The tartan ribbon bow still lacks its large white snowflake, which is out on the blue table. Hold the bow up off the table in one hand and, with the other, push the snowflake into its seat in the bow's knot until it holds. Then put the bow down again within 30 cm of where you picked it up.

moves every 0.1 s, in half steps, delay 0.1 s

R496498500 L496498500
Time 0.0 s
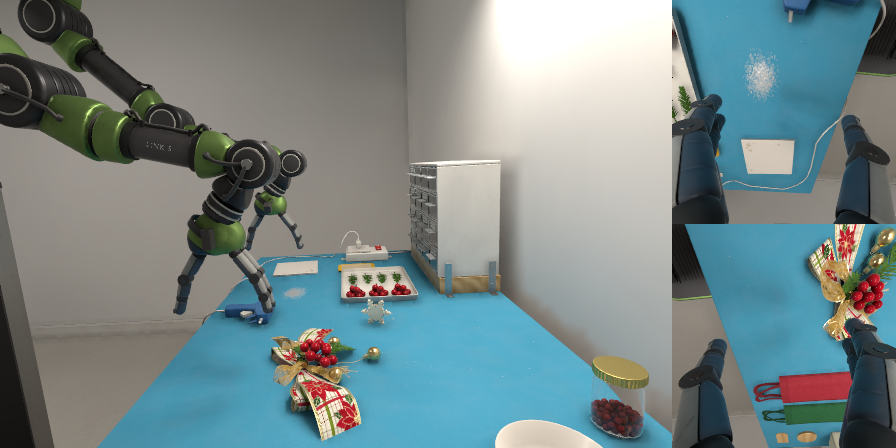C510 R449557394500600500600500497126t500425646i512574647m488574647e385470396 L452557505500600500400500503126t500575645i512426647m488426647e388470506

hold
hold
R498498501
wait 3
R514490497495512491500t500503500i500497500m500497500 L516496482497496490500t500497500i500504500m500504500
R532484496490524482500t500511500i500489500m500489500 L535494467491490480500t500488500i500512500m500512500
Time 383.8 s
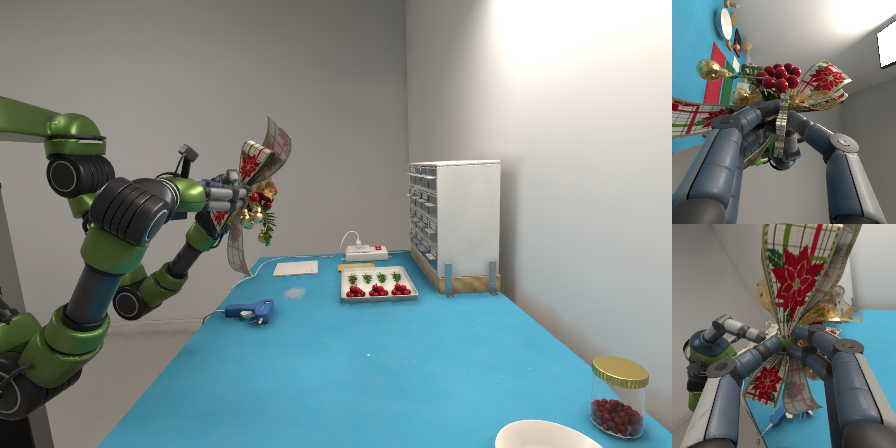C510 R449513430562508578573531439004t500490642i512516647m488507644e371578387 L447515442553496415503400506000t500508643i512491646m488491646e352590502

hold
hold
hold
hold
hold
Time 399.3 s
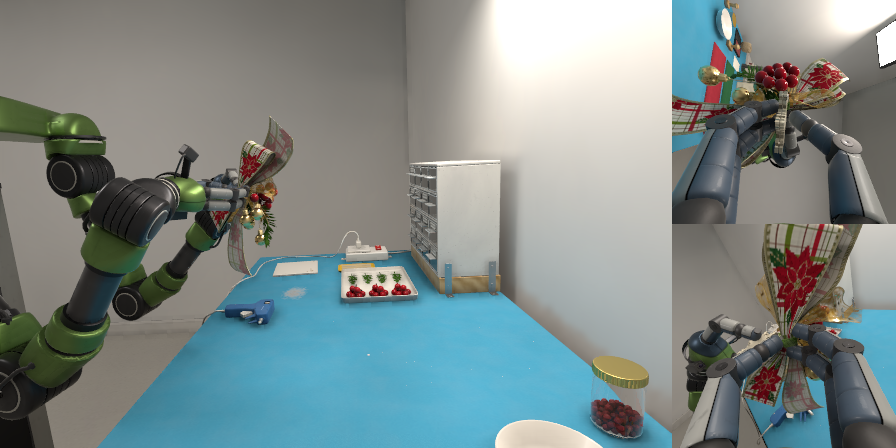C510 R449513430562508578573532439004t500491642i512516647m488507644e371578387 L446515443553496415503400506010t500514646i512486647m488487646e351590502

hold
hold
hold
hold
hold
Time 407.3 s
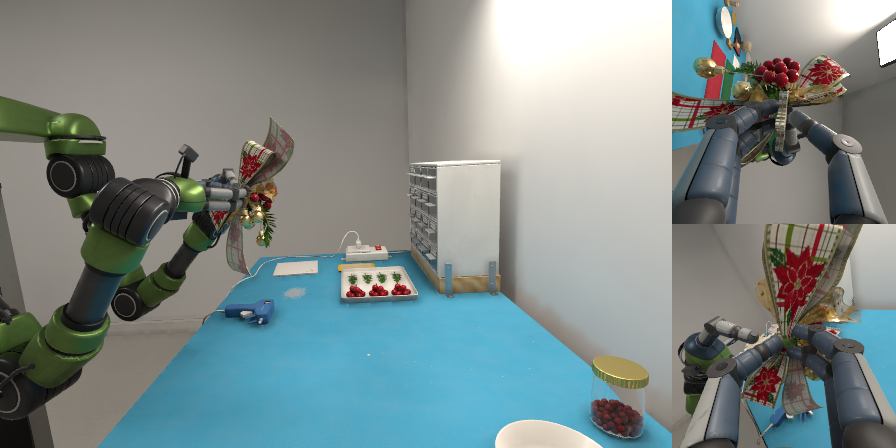C510 R449513430562508578573532439004t500491642i512516647m488507644e371578387 L445515443553496415503400506010t500514646i512486647m488487646e350590502

hold
hold
hold
hold
hold
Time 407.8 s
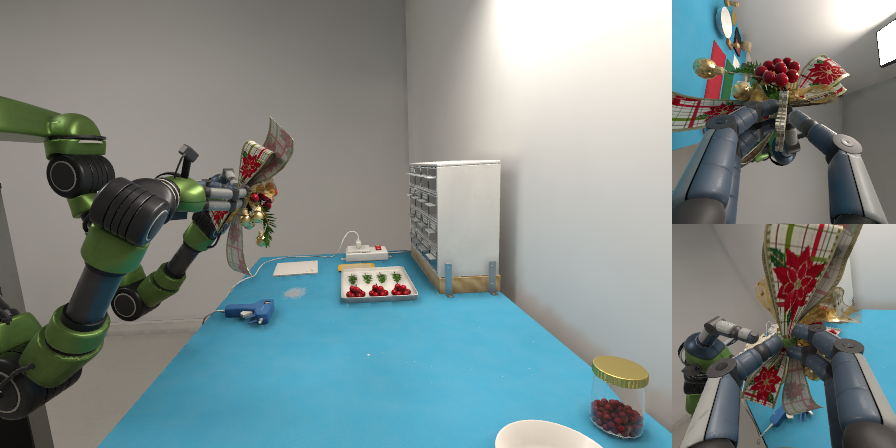C510 R449513430562508578573532439004t500491642i512516647m488507644e371578387 L445515443553496415503400506010t500514646i512486647m488487646e350590502

hold
hold
hold
hold
hold
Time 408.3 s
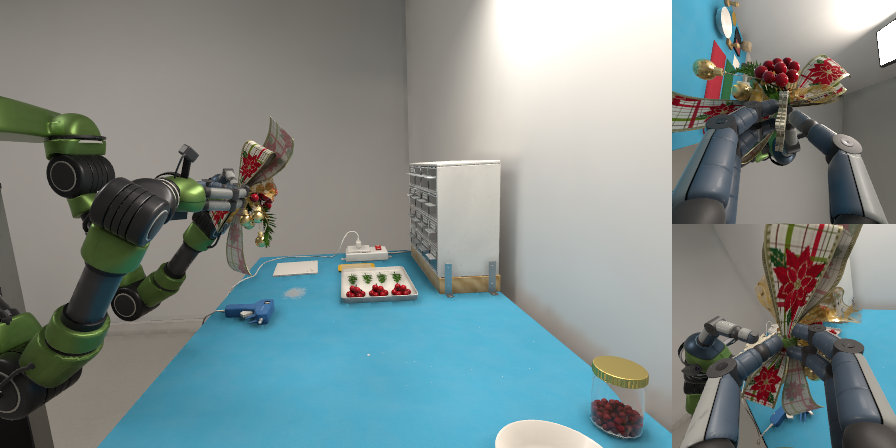C510 R449513430562508578573532439004t500491642i512516647m488507644e371578387 L445515443553496415503400506010t500514646i512486647m488487646e350590502

hold
hold
hold
hold
hold
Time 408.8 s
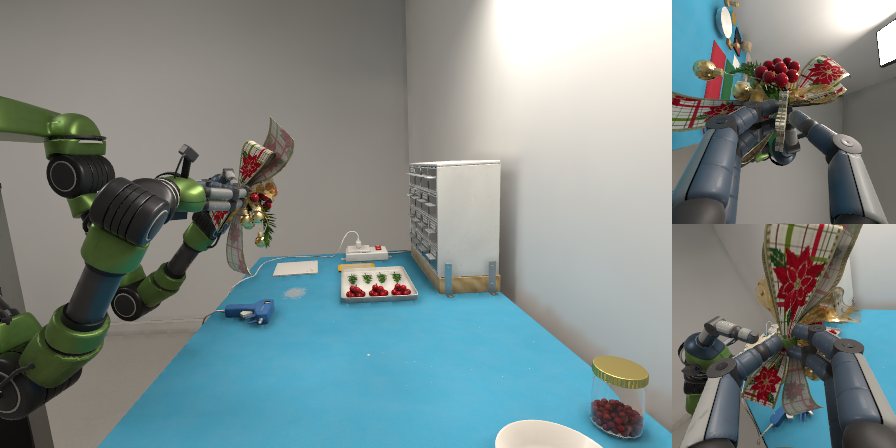C510 R449513430562508578573532439004t500491642i512516647m488507644e371578387 L445515443553496415503400506010t500514646i512486647m488487646e350590502

hold
hold
hold
hold
hold
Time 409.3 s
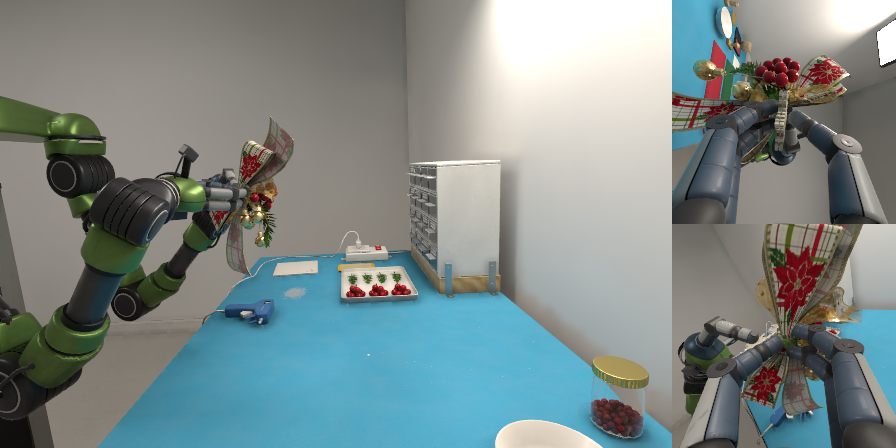C510 R449513430562508578573532439004t500491642i512516647m488507644e371578387 L445515443553496415503400506010t500514646i512486647m488487646e350590502

hold
hold
hold
hold
Lt500496500i500503500m500503500
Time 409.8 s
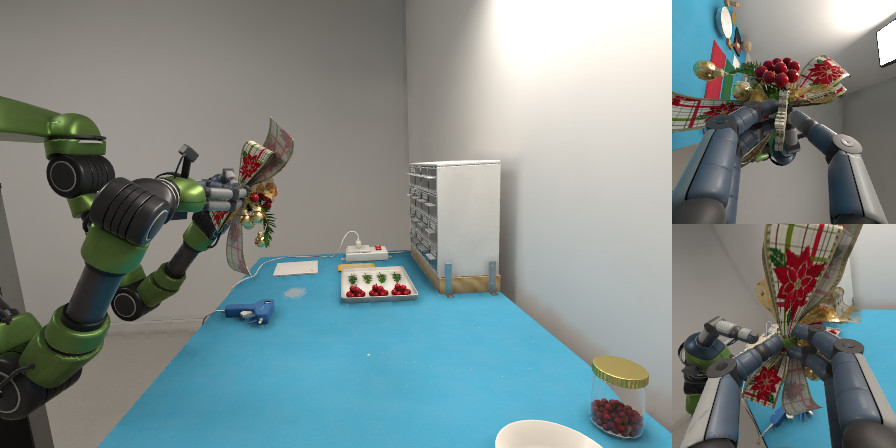C510 R449513430562508578573532439004t500491642i512516647m488507644e371578387 L445515443553496415503400506010t500514646i512486647m488487646e350590502

Lt500495500i500505500m500505500
Lt500495500i500505500
Lt500499500i500505500m500502500
Lt500488494i500509496m500509496
Lt500476487i500518491m500518491
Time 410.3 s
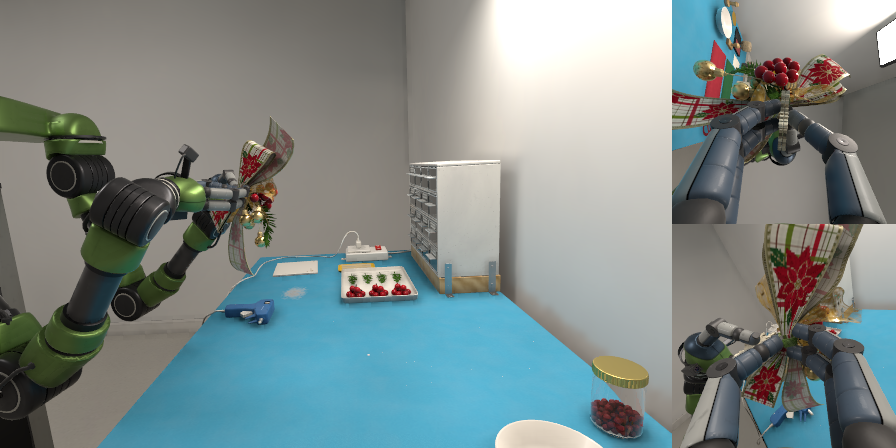C510 R449513430562508578573532439004t500491642i512516647m488507644e371578387 L445515443553496415503400506005t500511646i512489647m488490647e350590502

L497498499t500467478i500526485m500526485
Li500525486m500526486
Lt500469480
hold
hold
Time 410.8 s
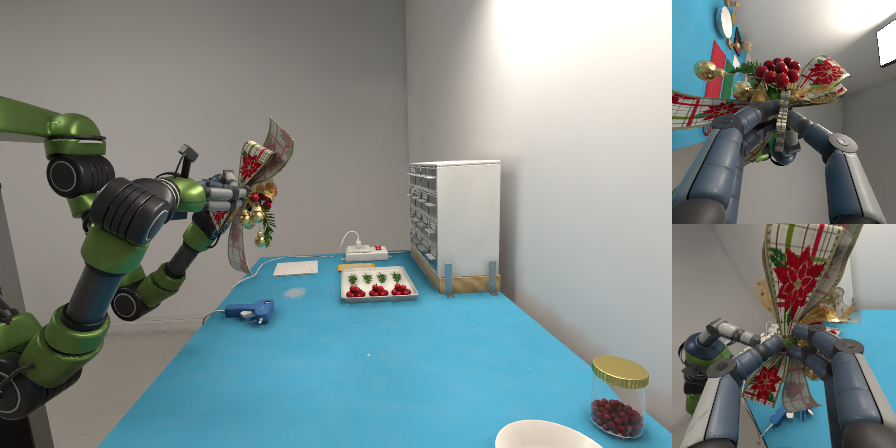C510 R449513430562508578573532439004t500491642i512516647m488507644e371578387 L445515443553496415503400506001t500508644i512491646m488491646e350590502

hold
hold
hold
hold
hold
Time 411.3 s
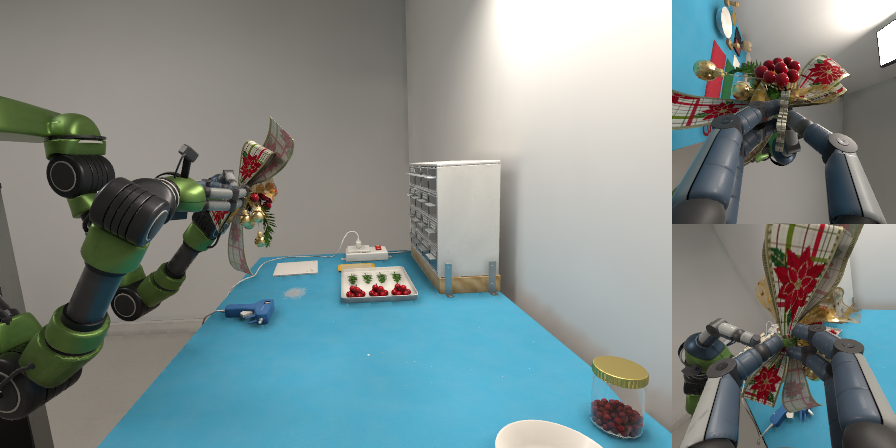C510 R449513430562508578573532439004t500491642i512516647m488507644e371578387 L445515443553496415503400506001t500508644i512491646m488491646e350590502

hold
hold
hold
hold
hold
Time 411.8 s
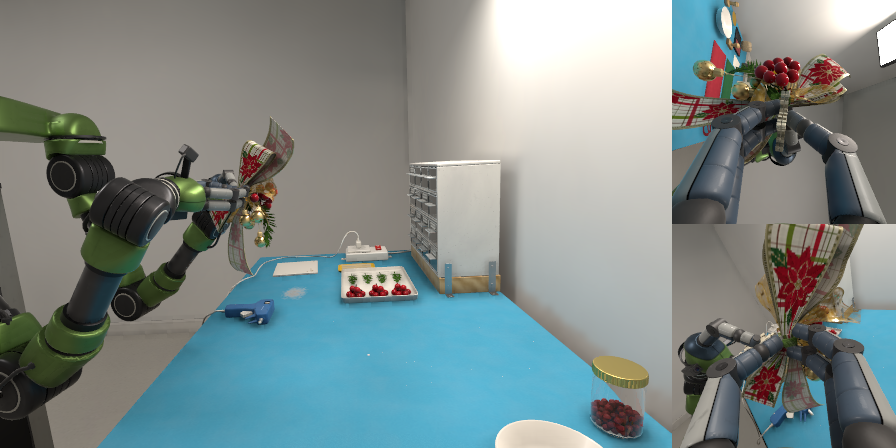C510 R449513430562508578573532439003t500491642i512516647m488507644e371578387 L445515443553496415503400506001t500508644i512491646m488491646e350590502

hold
hold
hold
hold
hold
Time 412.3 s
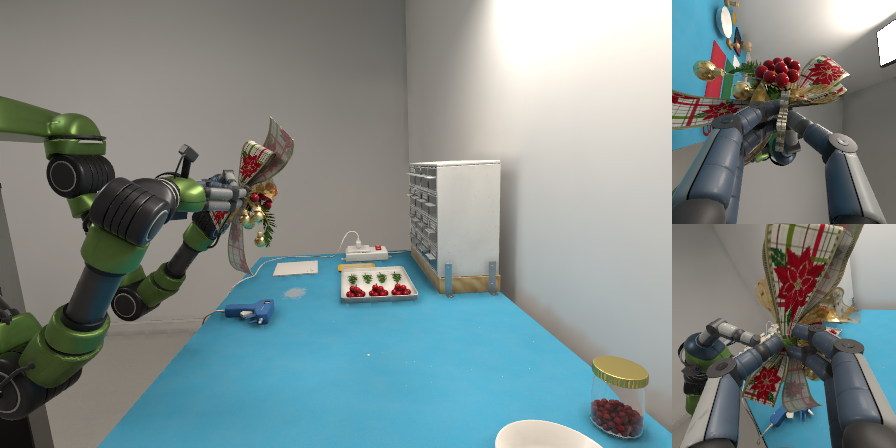C510 R449513430562508578573532439003t500491642i512516647m488507644e371578387 L445515443553496415503400506001t500508644i512491646m488491646e350590502

hold
hold
hold
hold
hold
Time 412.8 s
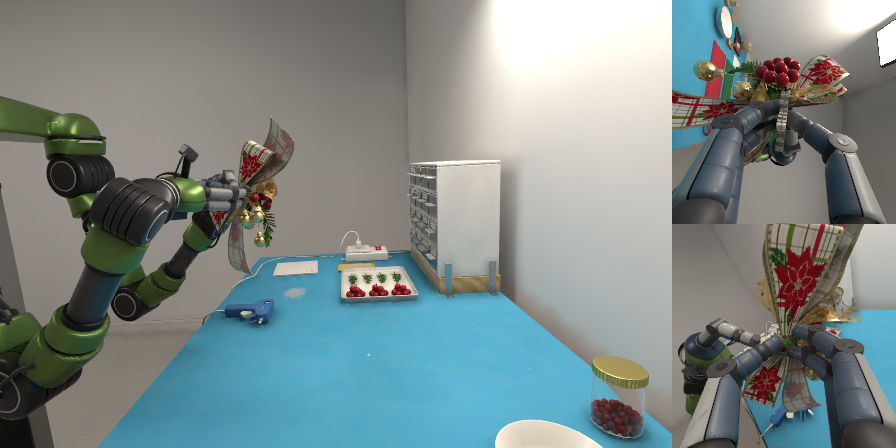C510 R449513430562508578573532439003t500491642i512516647m488507644e371578387 L445515443553496415503400506001t500508644i512491646m488491646e350590502

hold
hold
hold
hold
hold
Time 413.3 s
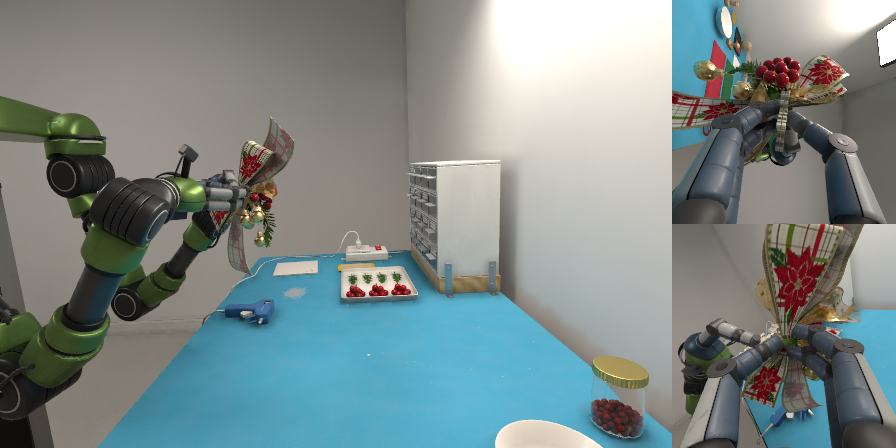C510 R449513430562508578573532439003t500491642i512516647m488507644e371578387 L445515443553496415503400506001t500508644i512491646m488491646e350590502

hold
hold
hold
hold
hold
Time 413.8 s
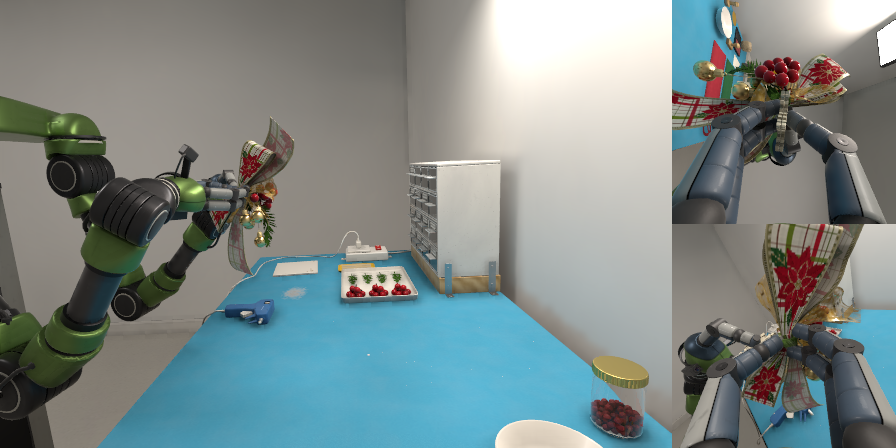C510 R449513430562508578573532439004t500491642i512516647m488507644e371578387 L445515443553496415503400506001t500508644i512491646m488491646e350590502

hold
hold
hold
hold
hold
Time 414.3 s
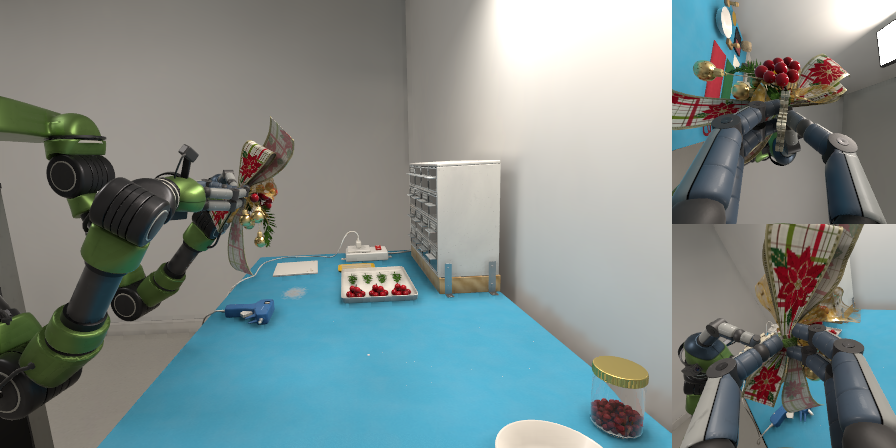C510 R449513430562508578573532439004t500491642i512516647m488507644e371578387 L445515443553496415503400506001t500508644i512491646m488491646e350590502

hold
hold
hold
hold
hold
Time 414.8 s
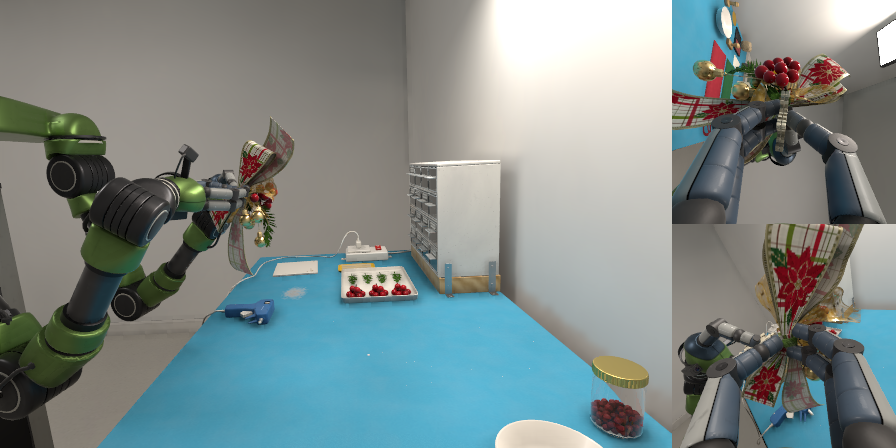C510 R449513430562508578573532439004t500491642i512516647m488507644e371578387 L445515443553496415503400506001t500508644i512491646m488491646e350590502

hold
hold
hold
hold
hold
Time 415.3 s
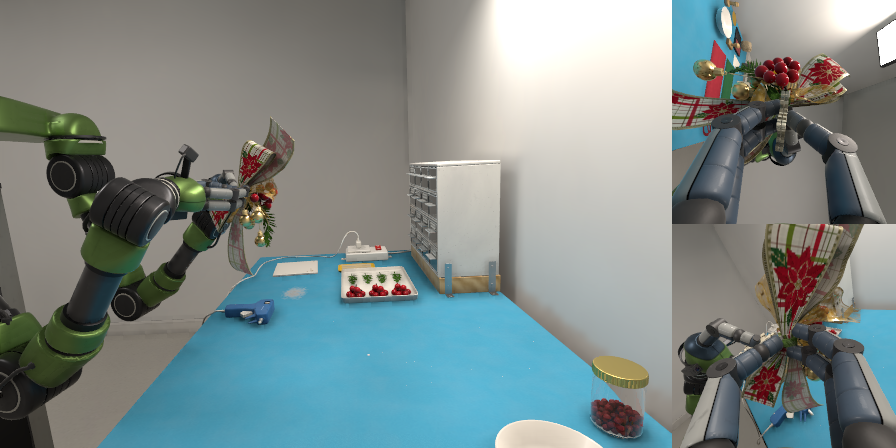C510 R449513430562508578573532439003t500491642i512516647m488507644e371578387 L445515443553496415503400506001t500508644i512491646m488491646e350590502

hold
hold
hold
hold
hold
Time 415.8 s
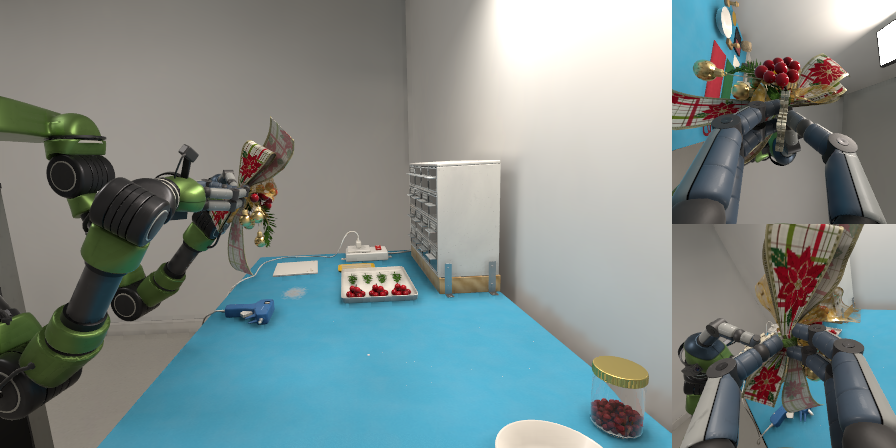C510 R449513430562508578573532439003t500491642i512516647m488507644e371578387 L445515443553496415503400506001t500508644i512491646m488491646e350590502

hold
hold
hold
hold
hold
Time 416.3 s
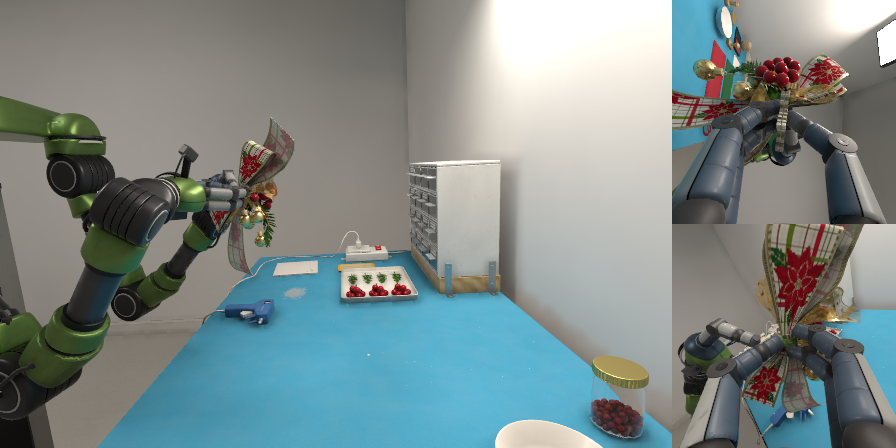C510 R449513430562508578573532439003t500491642i512516647m488507644e371578387 L445515443553496415503400506001t500508644i512491646m488491646e350590502

hold
hold
L498498501500502500500
L499498503499506503500
L501496506498514505500
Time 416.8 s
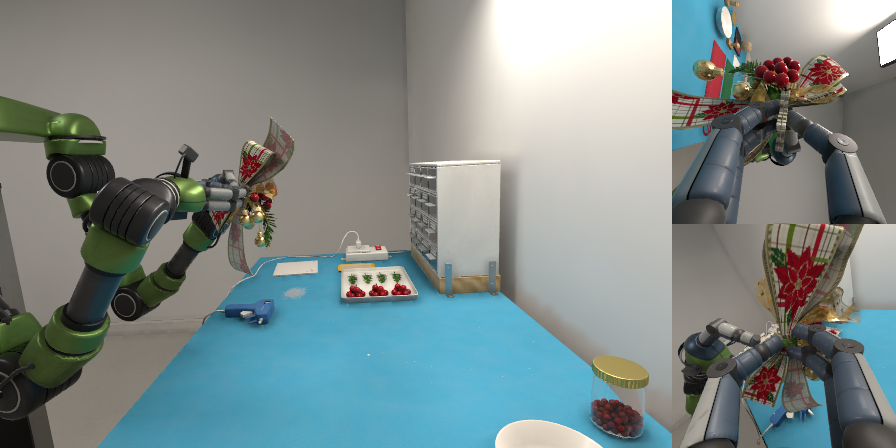C510 R449513430562508578573532439003t500491642i512516647m488507644e371578387 L445515443553496415503400506001t500508644i512491646m488491646e350590502

L504496507499518510500
L505496509499520510500
L502496504
L498496501
L496498497
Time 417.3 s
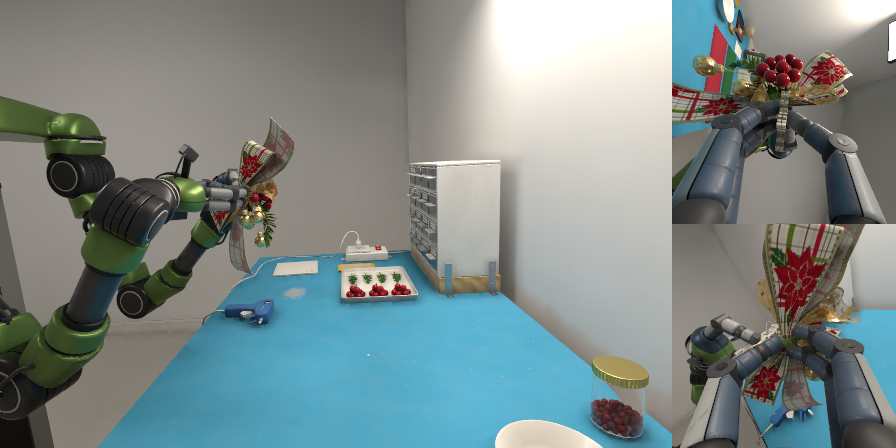C510 R449513430562508578573532439003t500491642i512516647m488507644e371578387 L445514443543498410509401506001t500508644i512491646m488491646e354589503

L495498496
L494498494
hold
L496498497
hold
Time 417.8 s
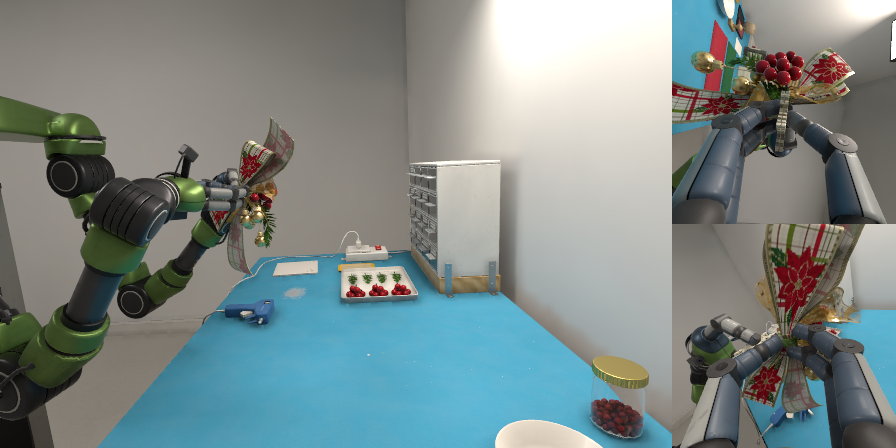C510 R449513430562508578573532439003t500491642i512516647m488507644e371578387 L445514443543498410509401506001t500508644i512491646m488491646e355589503

hold
hold
hold
hold
hold
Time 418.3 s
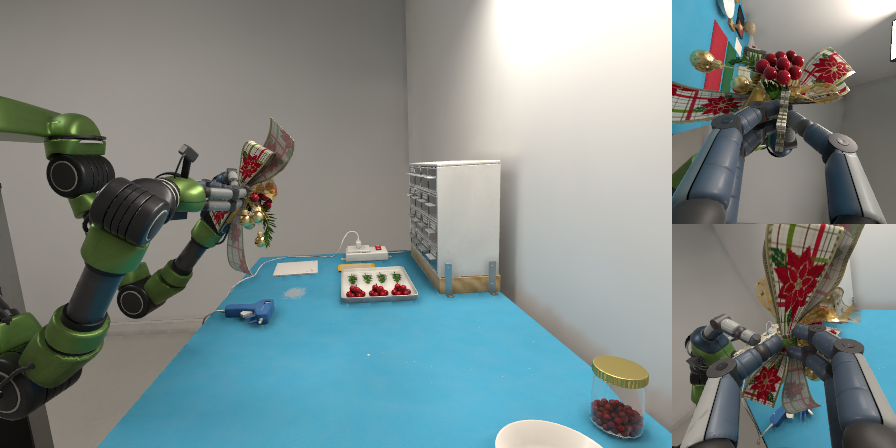C510 R449513430562508578573532439003t500491642i512516647m488507644e371578387 L445514442543498410509401506001t500508644i512491646m488491646e354589503

hold
hold
hold
hold
hold
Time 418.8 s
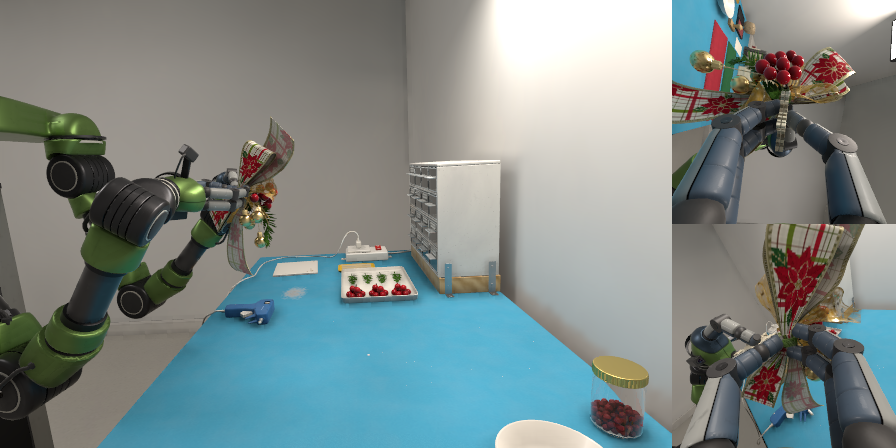C510 R449513430562508578573532439003t500491642i512516647m488507644e371578387 L445514442543498410509401506001t500508644i512491646m488491646e354589503

hold
hold
hold
hold
hold
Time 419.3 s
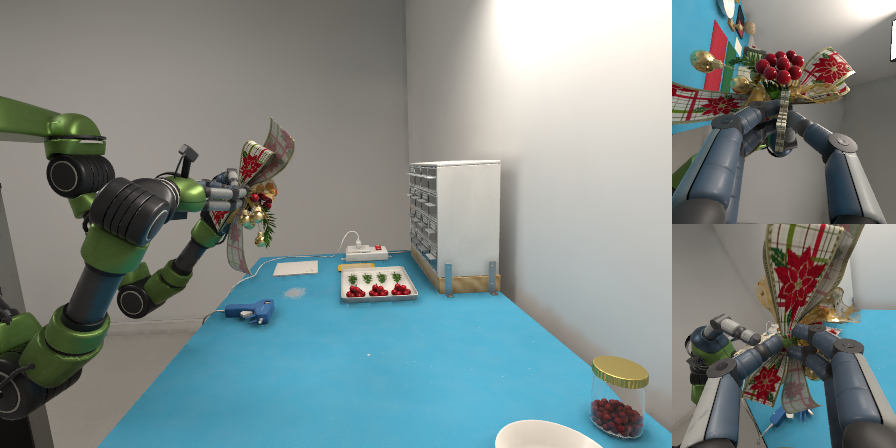C510 R449513430562508578573532439003t500491642i512516647m488507644e371578387 L445514442543498410509401506001t500508644i512491646m488491646e354589503

hold
hold
hold
hold
hold
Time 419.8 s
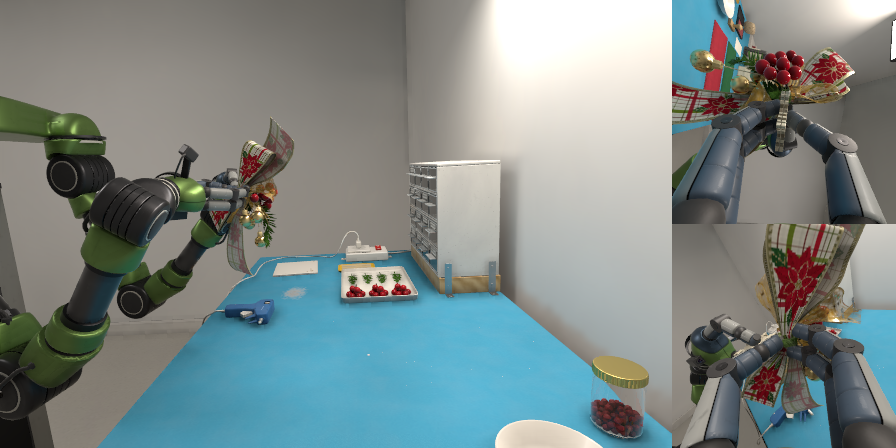C510 R449513430562508578573532439003t500491642i512516647m488507644e371578387 L445514442543498410509401506001t500508644i512491646m488491646e354589503

hold
hold
hold
hold
hold
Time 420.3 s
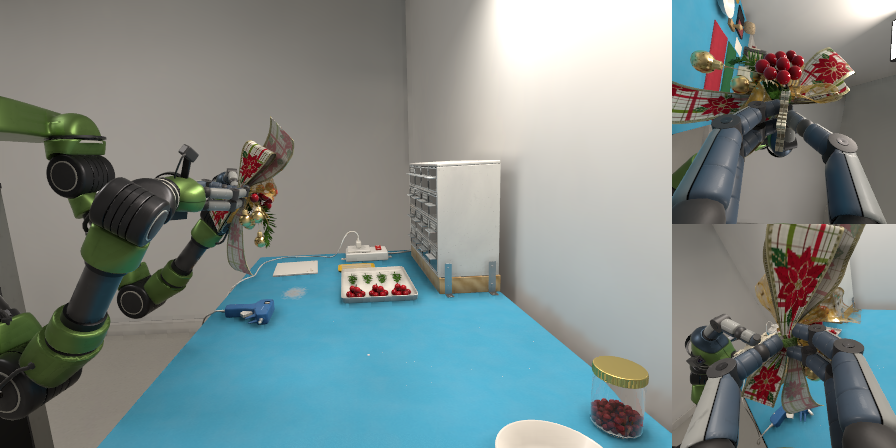C510 R449513430562508578573532439003t500491642i512516647m488507644e371578387 L445514442543498410509401506001t500508644i512491646m488491646e354589503

hold
hold
hold
hold
hold
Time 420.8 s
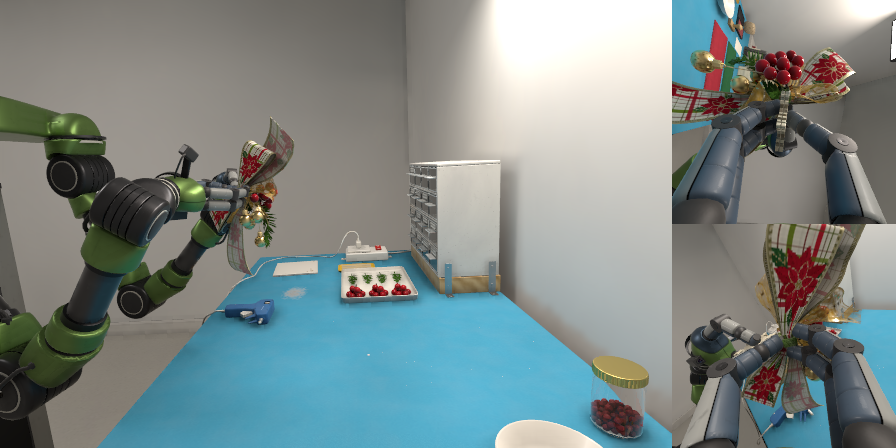C510 R449513430562508578573532439003t500491642i512516647m488507644e371578387 L445514442543498410509401506001t500508644i512491646m488491646e354589503

hold
hold
hold
hold
hold
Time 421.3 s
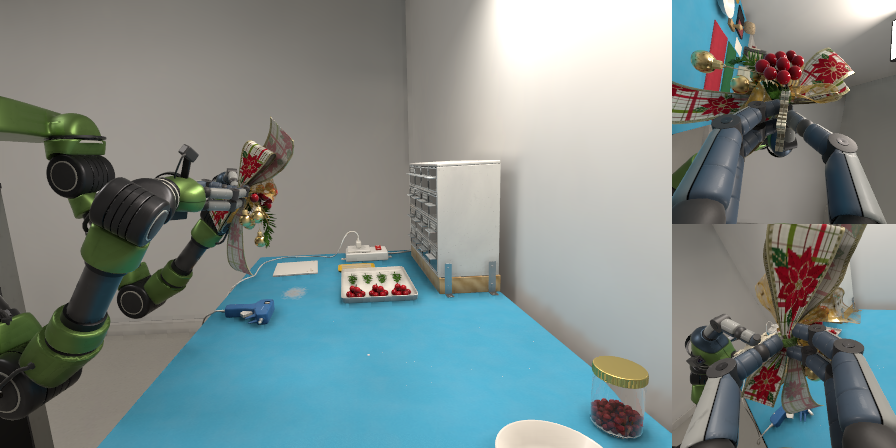C510 R449513430562508578573532439003t500491642i512516647m488507644e371578387 L445514442543498410509401506001t500508644i512491646m488491646e355589503

hold
hold
hold
hold
hold
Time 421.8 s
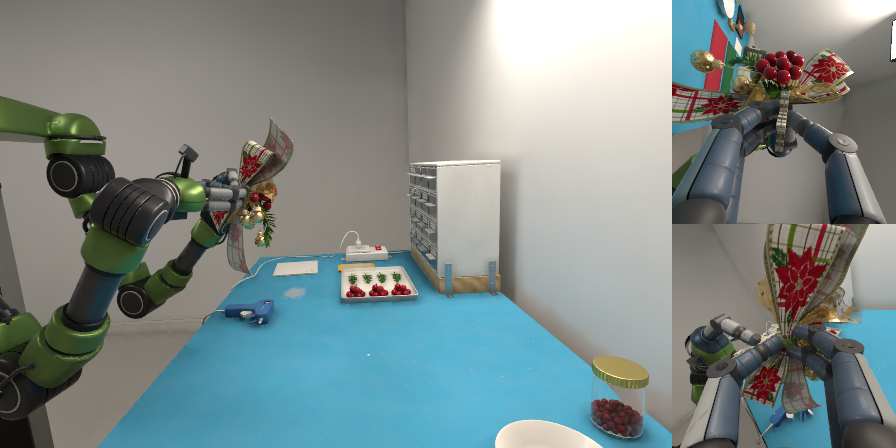C510 R449513430562508578573532439003t500491642i512516647m488507644e371578387 L445514442543498410509401506001t500508644i512491646m488491646e355589503

hold
hold
hold
hold
hold
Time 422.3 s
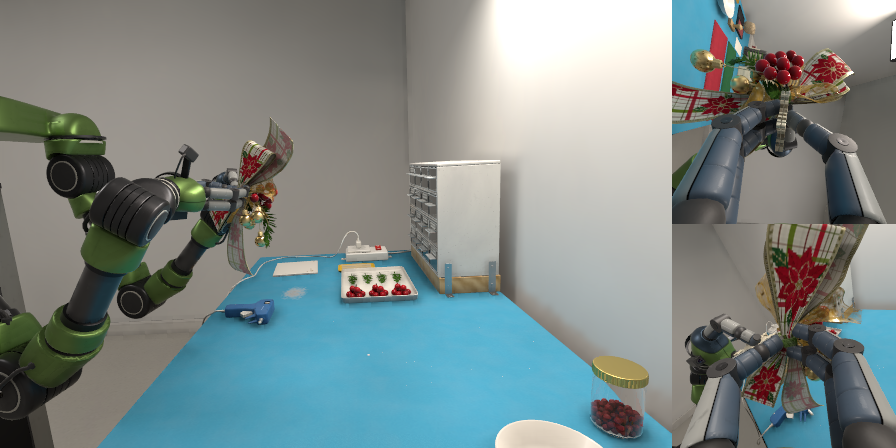C510 R449513430562508578573532439003t500491642i512516647m488507644e371578387 L445514442543498410509401506001t500508644i512491646m488491646e355589503

hold
hold
hold
hold
hold
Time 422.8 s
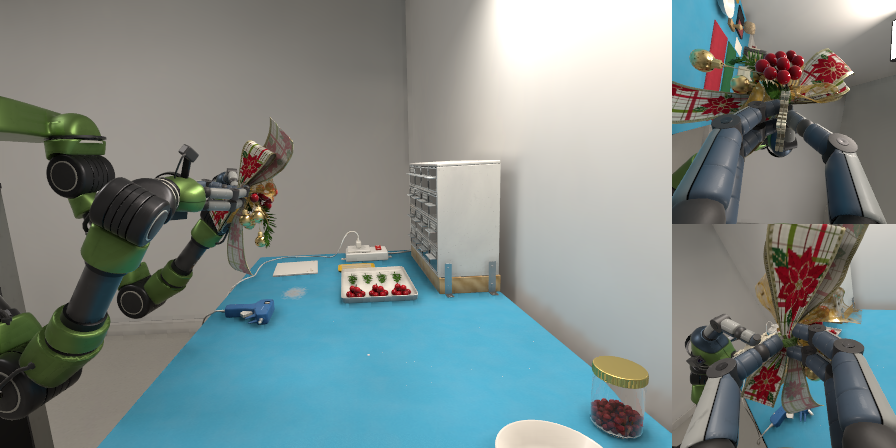C510 R449513430562508578573532439003t500491642i512516647m488507644e371578387 L445514442543498410509401506001t500508644i512491646m488491646e355589503

hold
hold
hold
L497498499500502500500
L496498497502504499500
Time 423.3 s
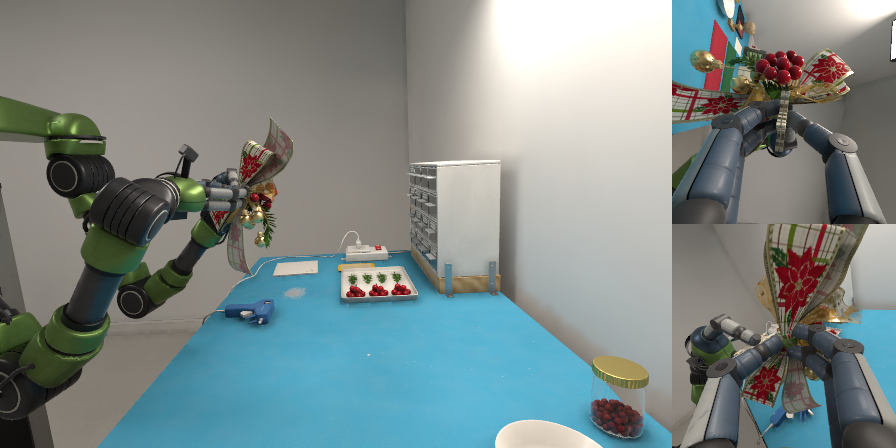C510 R449513430562508578573532439003t500491642i512516647m488507644e371578387 L445514442543498410509401506001t500508644i512491646m488491646e355589503

L496496497502506499500
L496496497502506499500
hold
hold
hold
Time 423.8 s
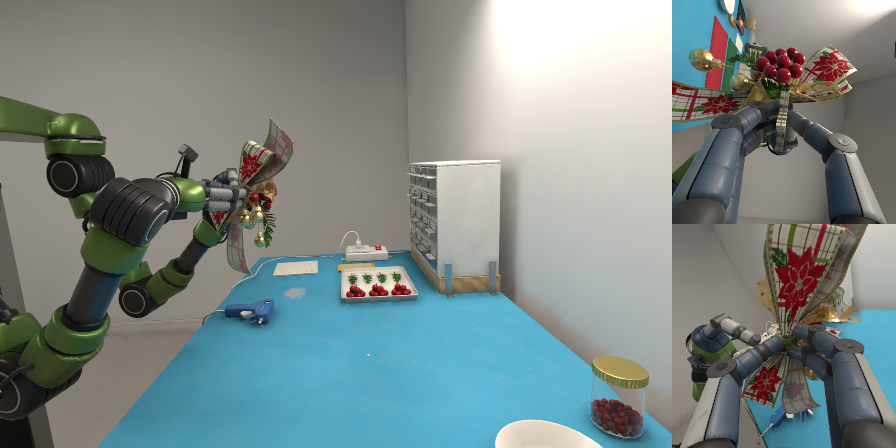C510 R449513430562508578573532439003t500491642i512516647m488507644e371578387 L445514442540499408509401505001t500508644i512491646m488491646e356588503

hold
hold
hold
hold
hold
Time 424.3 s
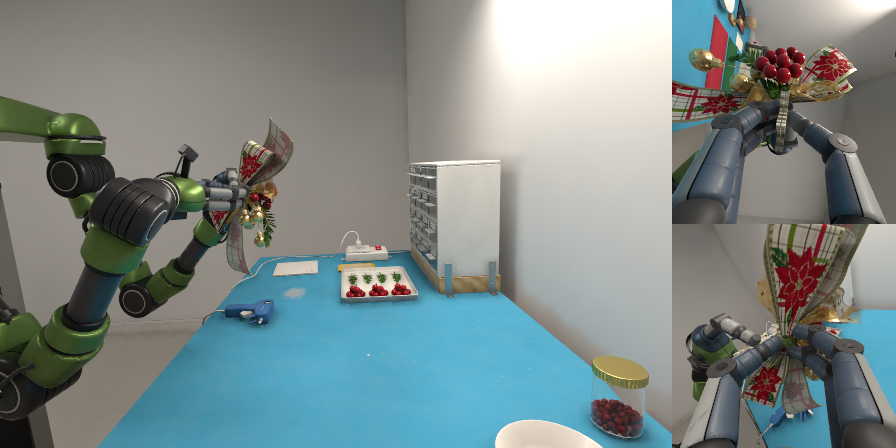C510 R449513430562508578573532439003t500491642i512516647m488507644e371578387 L445514442540499408509401505001t500508644i512491646m488491646e356588503

hold
hold
hold
hold
hold
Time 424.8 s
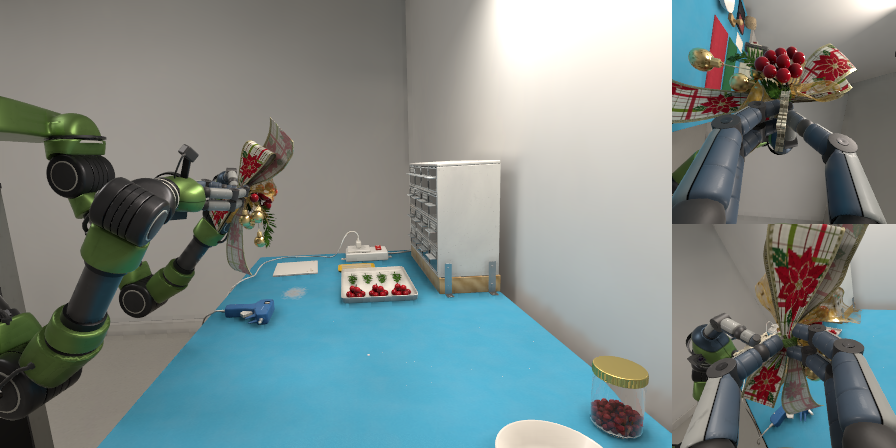C510 R449513430562508578573532439003t500491642i512516647m488507644e371578387 L445514442540499408509401505001t500508644i512491646m488491646e356588503

hold
hold
hold
hold
hold
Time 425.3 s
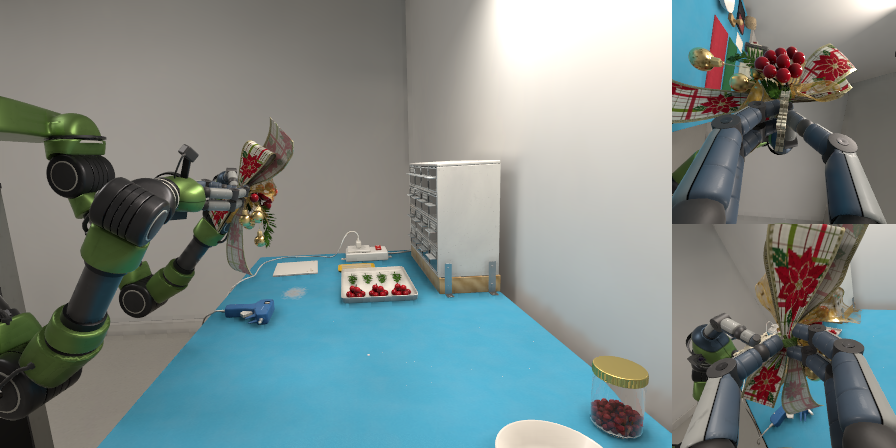C510 R449513430562508578573532439003t500491642i512516647m488507644e371578387 L445514442540499408509401505001t500508644i512491646m488491646e356588503

hold
hold
hold
hold
hold
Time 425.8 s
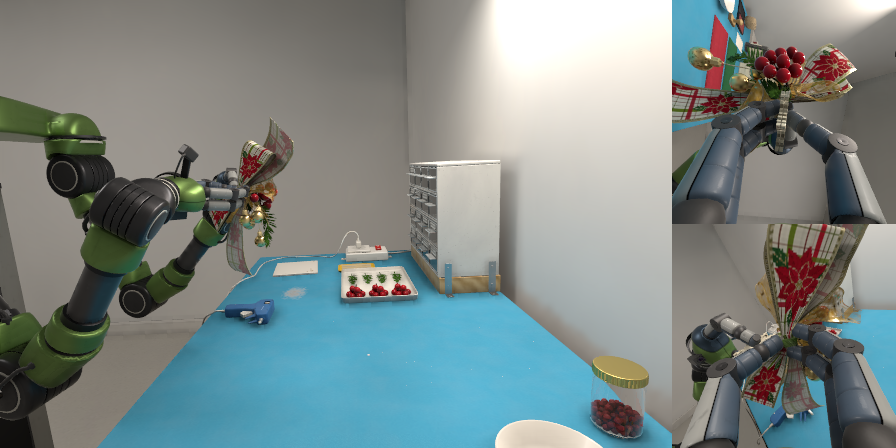C510 R449513430562508578573532439003t500491642i512516647m488507644e371578387 L445514442540499408509401505001t500508644i512491646m488491646e356588503

hold
hold
hold
hold
hold
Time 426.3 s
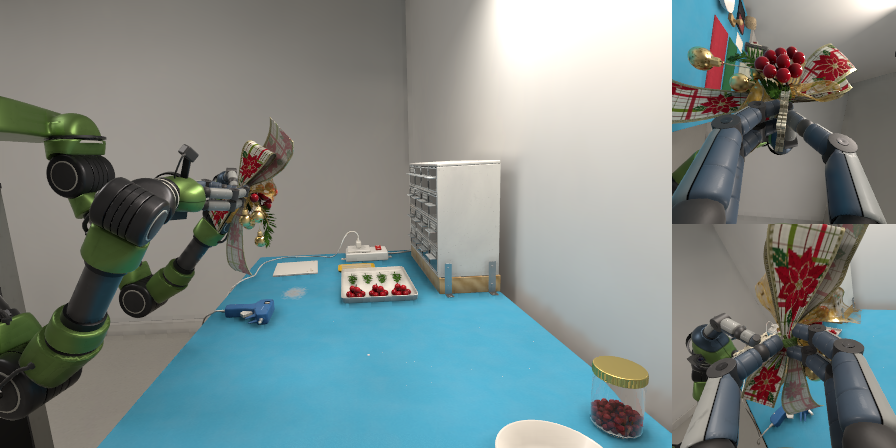C510 R449513430562508578573532439003t500491642i512516647m488507644e371578387 L445514442540499408509401505001t500508644i512491646m488491646e356588503

hold
hold
hold
hold
hold
